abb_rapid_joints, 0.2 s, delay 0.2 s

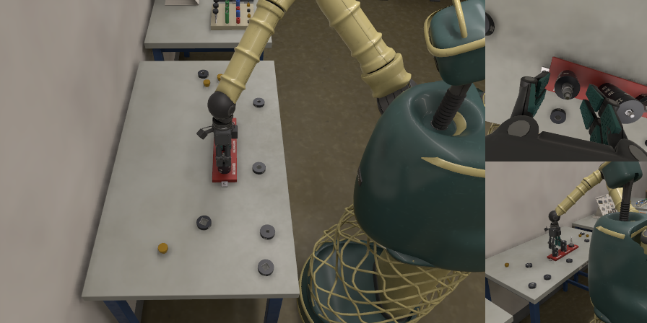R joints 139 24 32 118 -55 -47 50, 642 -123 104, 0 1 -100, 10 -99 -1, 66. Torso joints 612. Base. Camera 509 769 1153, 5 -64 -77, -100 -8 1
MoveAbsJ [138.9,23.7,31.7,117.8,-54.7,-47.1,50.0], vmax, fine, tool0;
g_MoveTo 66.3;
Set_torso [612.4];
Set_base [0.0,0.0,0.0];

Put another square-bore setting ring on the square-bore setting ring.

MoveAbsJ [138.0,20.4,37.3,114.1,-51.7,-50.6,46.8], vmax, fine, tool0;
Set_torso [613.9];
Set_base [-0.1,0.0,0.0];
